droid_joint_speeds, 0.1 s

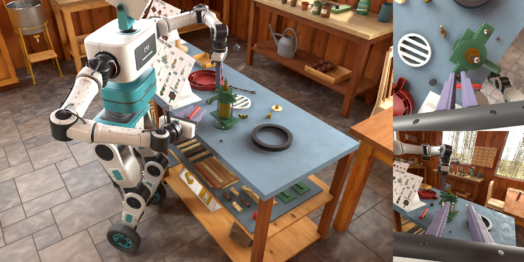R joints 65 81 -75 99 -10 62 -96, 443 -219 338, 16 98 -14, 99 -16 0, 40. L joints 97 55 -91 115 -85 92 60, 409 236 225, 0 0 -100, 1 -100 0, 12. Torso joints 383. Base. Camera 785 -1251 1037, -26 77 -59, 95 31 -1

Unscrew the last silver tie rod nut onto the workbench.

[0.01, 0.00, 0.00, 0.00, 0.00, 0.01, 0.02, 0.69, 0.00, -0.03, 0.02, -0.02, 0.01, 0.05, 2.17, 1.00, -0.006, 0.000, 0.000, 0.00]
